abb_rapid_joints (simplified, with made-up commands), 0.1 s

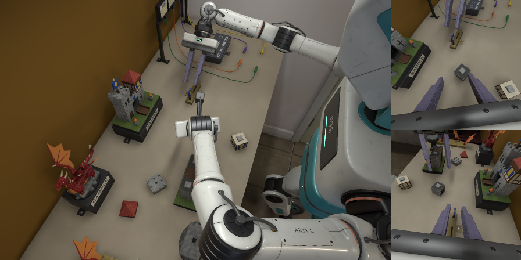R joints 67 38 -43 55 -79 94 -76, 592 -225 951, 3 72 -70, 100 -4 0, 29. L joints 112 24 -119 99 -74 34 4, 514 -35 942, 24 -52 -82, -90 -43 1, 69. Torso joints 335. Base. Camera 349 446 1715, 17 -51 -84, -95 -31 0
T_ROB_R: MoveAbsJ [66.8,37.8,-43.3,54.6,-78.5,93.8,-75.6], v10, fine, tool0;
T_ROB_R: g_MoveTo 28.9;
T_ROB_L: MoveAbsJ [111.8,23.7,-118.7,99.2,-74.3,33.8,4.2], v10, fine, tool0;
T_ROB_L: g_MoveTo 68.5;
Set_torso [335.1];
Set_base [0.0,0.0,0.0];

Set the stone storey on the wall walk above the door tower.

T_ROB_L: MoveAbsJ [105.6,24.3,-112.4,93.4,-67.5,39.6,-14.4], v300, fine, tool0;
